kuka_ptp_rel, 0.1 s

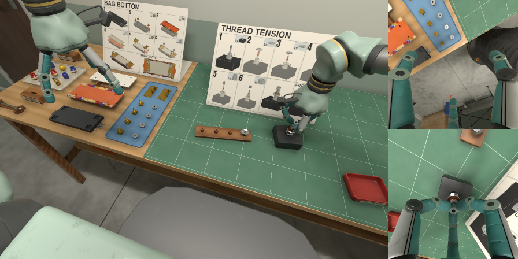R joints 104 25 -115 82 -100 87 -153, 570 -153 885, 0 0 -100, 100 -1 0, 11, tips 0 -13 132, 12 6 132, -12 6 132. L joints 126 71 -97 116 -121 139 -95, 360 379 1070, 0 0 -100, 0 -100 0, 142, tips 0 82 147, 71 -41 147, -71 -41 147. Torso joints 302. Base. Camera 99 27 1332, 60 20 -77, 32 -95 0

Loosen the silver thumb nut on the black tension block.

R: PTP_REL {A1 -0.24, A2 0.08, A3 0.45, A4 -0.07, A5 -0.40, A6 0.42, A7 9.86}
R: GRIP(12.1)
R: SET_thumb({thumb_x 0.0, thumb_y -2.1, thumb_z 1.1})
R: SET_index({index_x 2.1, index_y 1.1, index_z 0.2})
R: SET_middle({middle_x -2.0, middle_y 1.1, middle_z 0.1})
